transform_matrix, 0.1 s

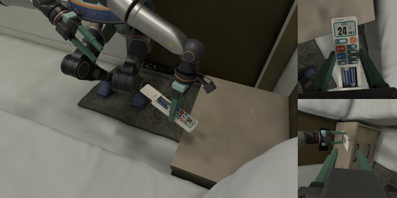R 407 183 271, 17 84 -51, 8 -53 -84, 42. L 412 469 117, 11 -6 -99, 98 -18 12, 51. Camera 919 572 691, -65 -26 -71, -38 92 2
right matrix: 0.983 0.080 0.167 0.407 -0.099 -0.531 0.841 0.183 0.156 -0.843 -0.514 0.271; gripper: 0.042
left matrix: 0.185 0.976 0.111 0.412 0.982 -0.180 -0.059 0.469 -0.038 0.120 -0.992 0.117; gripper: 0.051

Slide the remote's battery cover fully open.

right matrix: 0.983 0.080 0.165 0.407 -0.098 -0.532 0.841 0.183 0.155 -0.843 -0.515 0.272
left matrix: 0.100 0.992 0.071 0.412 0.993 -0.104 0.058 0.522 0.065 0.065 -0.996 0.100; gripper: 0.042
